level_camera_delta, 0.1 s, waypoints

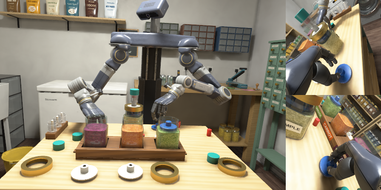R -178 337 801, 10 99 -9, 73 -14 -66, 14, tips 15 31 124, 24 60 125, 6 61 125, -10 42 56, -22 42 51. L 96 308 962, -13 99 -8, 83 15 54, 25, tips 15 -27 125, 23 -67 125, 6 -67 125, -10 -40 66, -21 -39 59. Base. Camera 1187, 1 19 98, 100 -5 0

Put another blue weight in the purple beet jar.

R500490500500500500487t502516495i499492497m500492497r500500500l501499501 L500499500500500500514t500507500i500493500m500493500r500500499l501500498 B500500500
